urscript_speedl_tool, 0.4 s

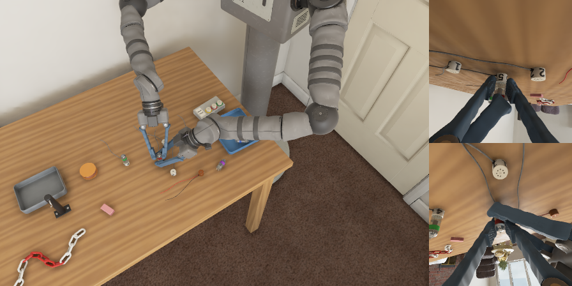R -206 970 584, 7 79 -61, 99 0 12, 17. L -207 1003 584, -76 64 -9, 12 0 -99, 18. Camera 1030, -1 84 55, 100 1 0

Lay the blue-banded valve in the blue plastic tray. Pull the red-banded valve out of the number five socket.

speedl(in_tool([-0.031, 0.000, -0.040, 0.00, 0.00, 0.00]), a=5) # right
rq_move(255) # right
speedl(in_tool([0.000, 0.000, 0.000, 0.00, 0.00, 0.00]), a=5) # left
rq_move(255) # left
